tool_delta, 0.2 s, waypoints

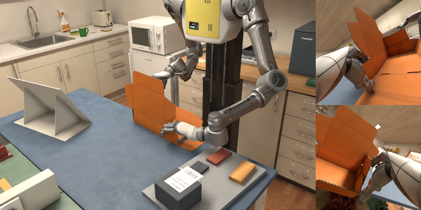R -55 641 1410, -37 84 -40, -70 -53 -48, 104, tips 9 -10 133, 25 112 135, 7 113 135, -11 113 131. L 23 716 1099, -57 70 44, 74 67 -10, 57, tips 13 -17 131, 25 -91 136, 7 -90 135, -11 -91 131. Base. Camera 1592, -3 45 89, 100 6 0

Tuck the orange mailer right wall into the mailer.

R524508516489494502500t500501500i501494502m500500500r500500500 L499503504499500500516t498516500i501500500m499500500r500500500 B500500500
